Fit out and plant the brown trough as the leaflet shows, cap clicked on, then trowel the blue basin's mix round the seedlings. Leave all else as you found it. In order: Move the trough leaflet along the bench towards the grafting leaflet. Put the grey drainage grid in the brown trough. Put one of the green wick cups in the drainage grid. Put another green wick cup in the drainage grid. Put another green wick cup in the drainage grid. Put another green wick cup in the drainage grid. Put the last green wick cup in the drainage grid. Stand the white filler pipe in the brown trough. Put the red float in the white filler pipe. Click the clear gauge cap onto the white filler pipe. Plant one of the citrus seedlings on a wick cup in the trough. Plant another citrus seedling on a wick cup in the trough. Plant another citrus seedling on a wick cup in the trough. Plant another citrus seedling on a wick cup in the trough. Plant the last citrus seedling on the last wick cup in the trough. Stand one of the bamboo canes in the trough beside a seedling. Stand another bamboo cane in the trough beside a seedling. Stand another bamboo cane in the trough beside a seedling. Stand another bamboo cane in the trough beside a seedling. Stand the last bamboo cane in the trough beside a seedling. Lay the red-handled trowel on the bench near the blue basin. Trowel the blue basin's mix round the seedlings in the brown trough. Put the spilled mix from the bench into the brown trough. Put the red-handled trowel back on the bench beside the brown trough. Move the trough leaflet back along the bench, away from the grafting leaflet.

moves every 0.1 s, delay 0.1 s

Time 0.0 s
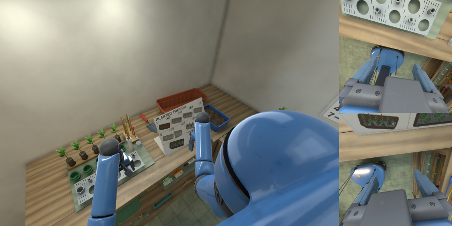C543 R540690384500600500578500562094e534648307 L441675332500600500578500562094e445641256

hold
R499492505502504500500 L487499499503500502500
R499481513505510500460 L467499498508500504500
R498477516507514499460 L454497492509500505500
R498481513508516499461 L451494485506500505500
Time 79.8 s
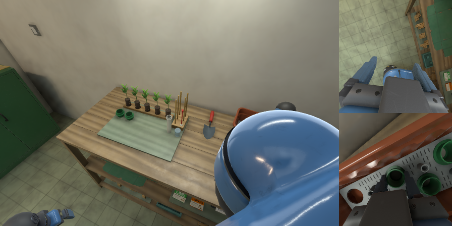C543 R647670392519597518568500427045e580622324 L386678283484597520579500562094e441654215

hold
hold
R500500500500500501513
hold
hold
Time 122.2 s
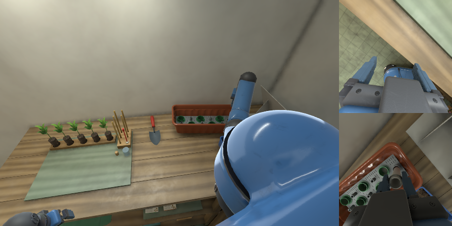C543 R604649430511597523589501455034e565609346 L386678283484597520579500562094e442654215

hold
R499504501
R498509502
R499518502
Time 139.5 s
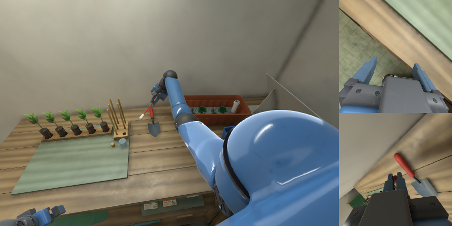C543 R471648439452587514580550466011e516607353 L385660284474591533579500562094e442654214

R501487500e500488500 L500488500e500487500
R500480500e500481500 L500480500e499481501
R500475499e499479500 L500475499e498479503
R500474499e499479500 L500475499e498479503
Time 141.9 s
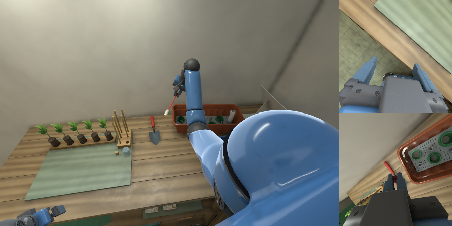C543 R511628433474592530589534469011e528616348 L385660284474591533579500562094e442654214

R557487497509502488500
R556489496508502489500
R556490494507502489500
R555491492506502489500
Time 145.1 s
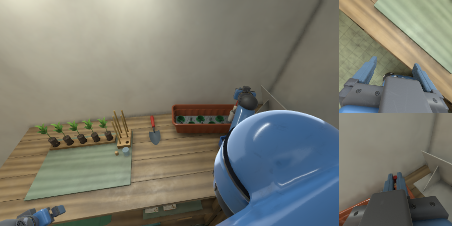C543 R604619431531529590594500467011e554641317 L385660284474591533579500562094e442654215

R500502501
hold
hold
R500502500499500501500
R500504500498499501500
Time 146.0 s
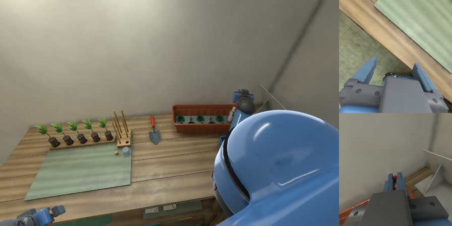C543 R604623432531527591595500468011e552643314 L385660284474591533579500562094e442654214

R500506500
hold
hold
hold
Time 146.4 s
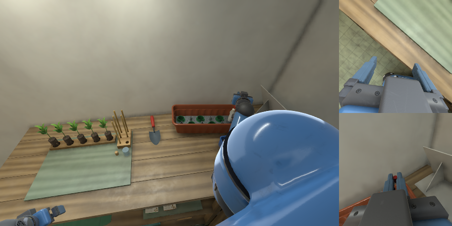C543 R604626432531527591595500468011e552643313 L385660284474591533579500562094e442654215

R500517499
R500534499
R500540500
R500540500
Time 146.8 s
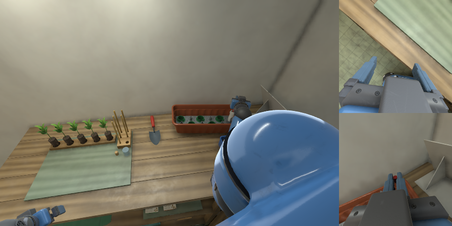C543 R604636432531527591595500468011e551645311 L385660284474591533579500562094e442654215

R500540500500500499500
R500538499
R500527499
R500516499
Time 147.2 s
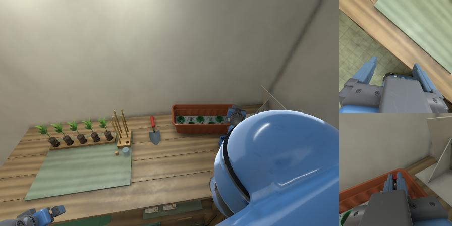C543 R604653432531526591595500468011e549646308 L385660284474591533579500562094e442654214

R500507500
R500502500
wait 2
R500500500500500500513
hold
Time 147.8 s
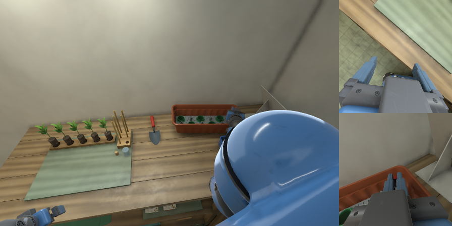C543 R604656432531526591595500468011e549647307 L385660284474591533579500562094e442654215

hold
R500499499
hold
hold
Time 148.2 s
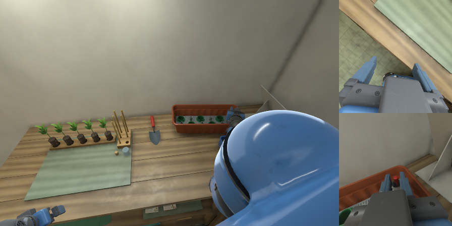C543 R604656432531526591595499468024e549647307 L385660284474591533579500562094e442654214

R499493498
R498480493
R487476488498499501500
R469482484495496502500
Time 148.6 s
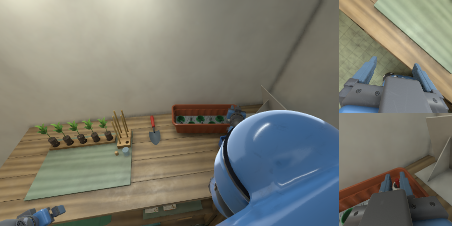C543 R603650429531527591595500468024e548647306 L385660284474591533579500562094e441654214

R456490482493494502500
R450497482492493502500
R447501483491493502536
R447503483491493502500
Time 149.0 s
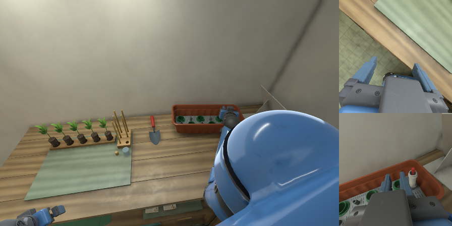C543 R583647422522538590597500476024e543650300 L385660284474591533579500562094e442654215

R447503482491492502500
R447503482491492502500
R447504482491492501500
R447505482491492501500
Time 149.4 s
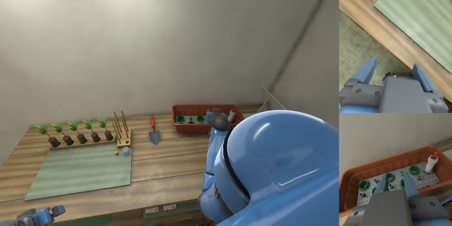C543 R560648414511550586599500487047e537652294 L385660284474591533579500562094e442654215

R447505482490492501500
R447505482490492501500
R448506482491492500500
R448507482491492500500
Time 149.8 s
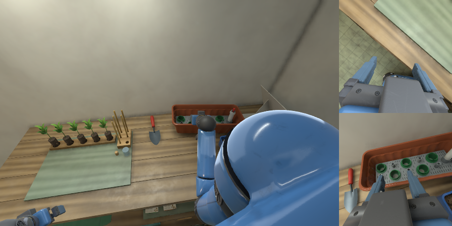C543 R537650405501562578600500499060e533653290 L385660284474591533579500562094e442654215

R448507482490492500500
R447507482490492500500
R448507481490492500500
R448508481491492499500
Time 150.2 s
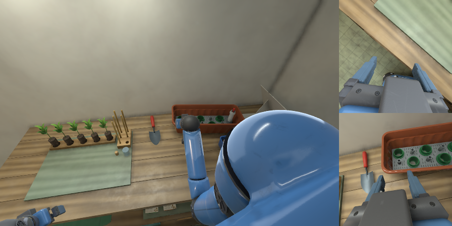C543 R514653397493573568599500510060e530653290 L385660284474591533579500562094e442654215

R448508481491492499500
R449509481490493499500
R450510481490493498500
R449510481491492498500
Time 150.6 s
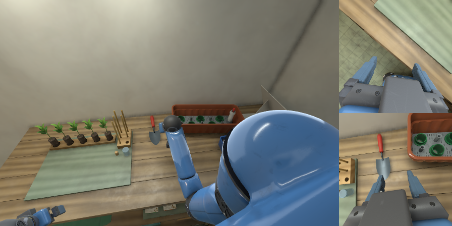C543 R491657389488582556598500521060e525652293 L385660284474591533579500562094e442654215

R450510481491492498500
R450510481491492498500
R450510481491492498500
R451511481491493498500
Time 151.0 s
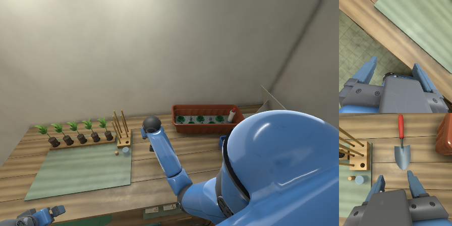C543 R468662380486589543595500532060e517650297 L385660284474591533579500562094e442654215

R451512481492493497500
R452513481492493497500
R453514482492493497500
R455518483492493497500
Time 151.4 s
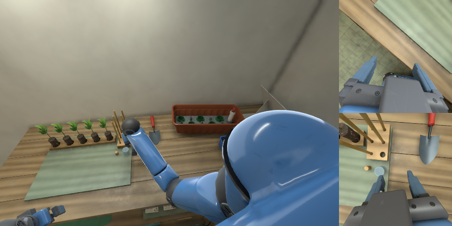C543 R447667372487594530591500542060e506646302 L385660284474591533579500562094e442654215

R466516487494495498500
R485507495
hold
hold
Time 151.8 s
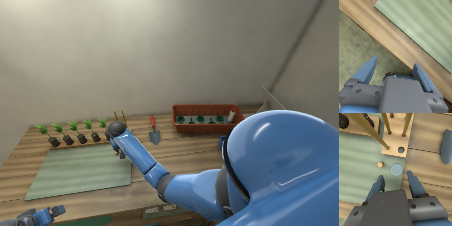C543 R435673368488597523588500547060e499643304 L385660284474591533579500562094e442654214

hold
hold
hold
hold
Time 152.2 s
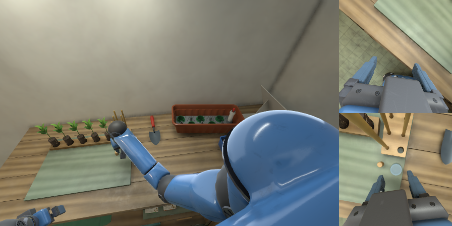C543 R435672368487597523588500547060e499643304 L385660284474591533579500562094e442654215

R501500500
hold
hold
hold
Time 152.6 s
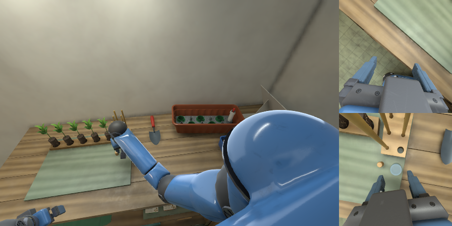C543 R435673368487597523588500547060e499643304 L385660284474591533579500562094e442654215

R499511503500503500500
R498523507500506499500
R497524508500506500500
R497521506500504500500
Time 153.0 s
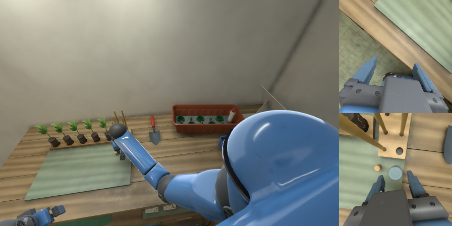C543 R435679370490597523591500542060e499643305 L385660284474591533579500562094e442654215

R498520505
R498517504
R499510503
hold
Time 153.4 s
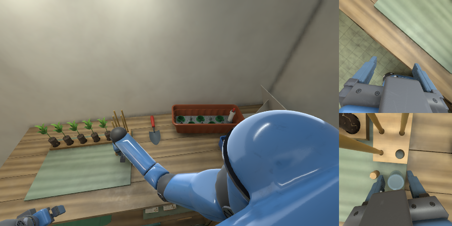C543 R434688372490597523592500540060e498642305 L385660284474591533579500562094e442654215

hold
R501499499500500500460
R500500499500500500460
R500500500500500500460
R500499500500500500460
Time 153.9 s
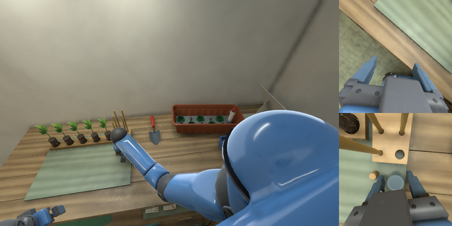C543 R434688372490597524592500540058e498642305 L385660284474591533579500562094e442654215

R500499500500500500460
R500500500500500500490
R500500500500500500490
R500499500500500500490
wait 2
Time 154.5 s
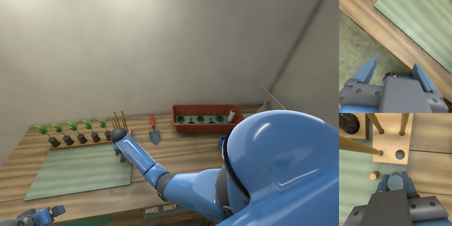C543 R434688372490597524592500540036e498642305 L385660284474591533579500562094e442654215

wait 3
R507485502500501500500
R516470505500502500500
R529468510500505500500
R541473515500507500500
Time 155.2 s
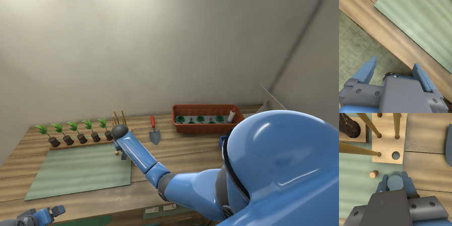C543 R437681373490597524592500538036e499642306 L385660284474591533579500562094e442654214

R546478517500508500500
R548481518500509500500
R548482518500509500500
R548484518500509500500
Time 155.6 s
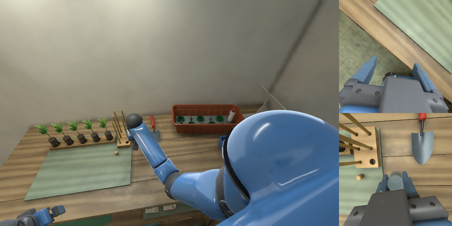C543 R456670380492596525596501527036e506644307 L385660284474591533579500562094e442654214

R549485519501509500500
R549486520502510500500
R549488521502510500500
R549489521502510500500
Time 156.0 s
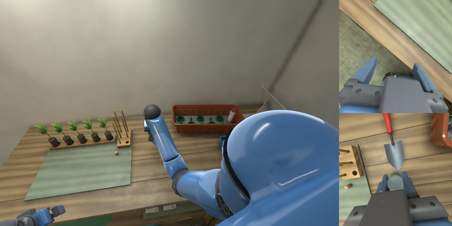C543 R478663389495596527599501513036e513645310 L385660284474591533579500562094e442654215

R549489520502510500500
R550489520502510500500
R549490520502511500500
R550490519501511500500
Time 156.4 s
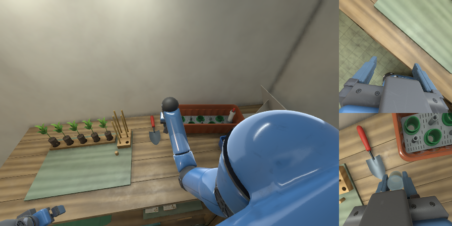C543 R500659398499595530600502498036e520644315 L385660284474591533579500562094e442654214

R550491519501511500500
R550491518501511499500
R550491517500511499500
R550490517500512500500
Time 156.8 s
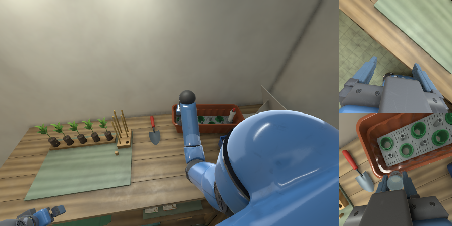C543 R523655406504595531598502481036e527642321 L385660284474591533579500562094e442654214

R551491516499512500500
R551491516499511499500
R551491515498512500500
R551491514498512500500
